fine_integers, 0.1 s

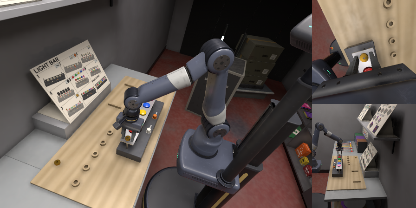R 431 177 143, 0 5 -100, 100 0 0, 34. Base. Camera 266 674 795, 11 -77 -63, -95 -28 17
43062,17670,14266,-21930,-21909,-560,3385,0,0,0

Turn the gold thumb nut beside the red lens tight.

43093,17697,14273,-22227,-22214,-37,3385,0,4,1
